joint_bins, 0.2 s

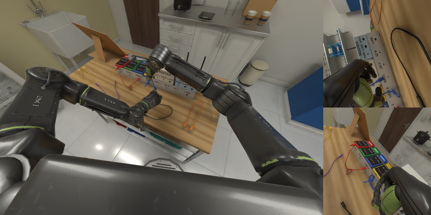R joints 70 0 -67 76 39 -74 57, 554 141 187, -3 20 -98, 96 27 2, 0, tips 18 36 106, 20 48 107, 7 45 63, -10 43 56, -22 42 51. L joints 81 38 -125 122 -17 -69 42, 491 120 99, 81 35 -46, -40 92 0, 14, tips 17 -26 106, 17 -67 107, 7 -44 74, -10 -40 66, -22 -39 60. Torso joints 468. Base. Head 7 57. Camera 94 10 604, 54 7 -84, 12 -99 0

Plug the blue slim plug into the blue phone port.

135 122 123 119 136 127 132 1 128 128 128 128 128 128 128 128 128 128 128 128 128 128 128 130 130 128 121 129 139 128 38 128 128 128 128 128 128 128 128 128 128 128 128 128 128 128 128 128 128 128 128 128
